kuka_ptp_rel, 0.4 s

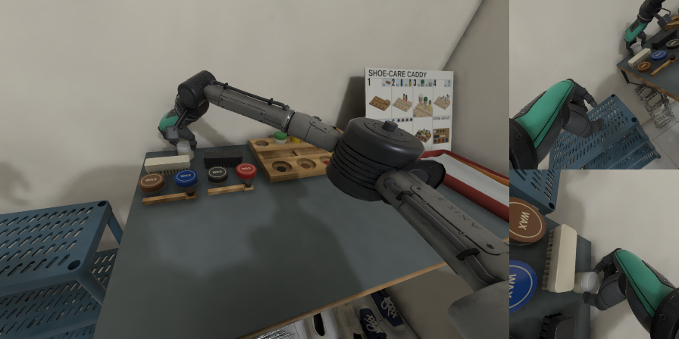R joints 106 13 -84 61 74 -55 -16, 726 12 45, 36 -22 -90, 52 85 0, 24, tips 15 19 124, 15 72 125, 6 43 65, -10 40 57, -21 40 52. L joints 90 112 -49 132 104 -55 19, 433 328 159, 23 -15 -96, -95 16 -25, 14, tips 15 -26 124, 15 -68 125, 6 -43 74, -10 -40 66, -21 -39 60. Torso joints 157. Base. Head -17 22. Camera 196 -27 323, 77 -27 -58, -29 -96 7

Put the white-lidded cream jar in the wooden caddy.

R: PTP_REL {A1 2.83, A2 -0.20, A3 -0.31, A4 -1.09, A5 2.50, A6 -1.63, A7 -0.65}
R: GRIP(9.0)
R: SET_middle({middle_x 0.0, middle_y 1.0, middle_z -0.6})
L: PTP_REL {A1 -0.04, A2 -0.03, A3 -0.02, A4 0.01, A5 -0.07, A6 0.02, A7 0.04}
